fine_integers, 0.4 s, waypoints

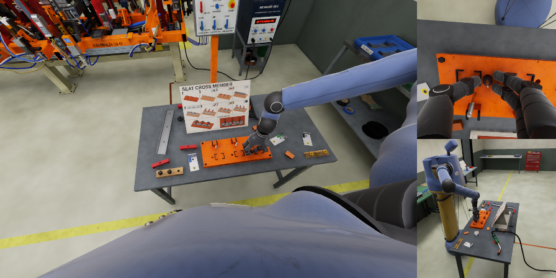R 493 -330 49, 1 0 -100, -1 100 0, 23, tips 0 -23 176, 15 22 178, -15 22 178. Base. Head -8 58. Camera 124 -18 838, 52 -7 -85, -14 -99 0
49320,-33026,4922,-198,31358,-57,2313,0,-2349,17646,1517,2212,17785,-1517,2215,17822,0,0,0,-1387,10133

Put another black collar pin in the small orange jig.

49117,-32031,10182,-472,31363,-11,3008,0,-2749,17646,1517,2512,17785,-1517,2514,17822,-2,2,0,-1378,10130
